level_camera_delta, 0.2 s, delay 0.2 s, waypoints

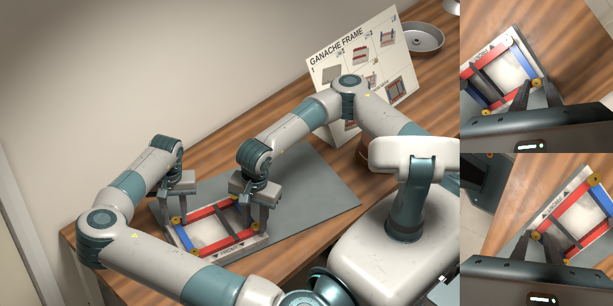R 22 1348 1070, 0 100 0, -89 0 46, 35. L -192 1348 1095, 0 100 0, -100 0 -5, 35. Base. Camera 1413, -2 71 70, 100 3 0

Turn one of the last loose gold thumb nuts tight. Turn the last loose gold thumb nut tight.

R503473501500500500500 L499472497500499500500 B500499500
